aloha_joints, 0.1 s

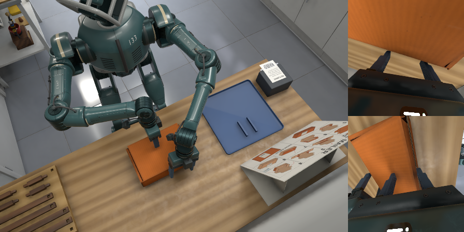R joints 97 13 -88 89 -94 90 -18, 480 9 106, 18 1 -98, -98 -8 -18, 55. L joints 102 15 -113 61 -71 60 47, 634 70 60, 25 -19 -95, -5 98 -21, 80. Torso joints 262. Base. Camera 910 -34 1121, -44 14 -89, 36 93 -3
[1.778, 0.266, -1.979, 1.073, -1.247, 1.047, 0.817, 0.72, 1.686, 0.226, -1.542, 1.561, -1.634, 1.579, -0.315, 0.50, 0.262, 0.000, 0.000, 0.000]

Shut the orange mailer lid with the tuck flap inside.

[1.778, 0.267, -1.979, 1.073, -1.247, 1.047, 0.817, 0.72, 1.662, 0.194, -1.530, 1.455, -1.543, 1.627, -0.388, 0.50, 0.261, 0.000, 0.000, 0.000]
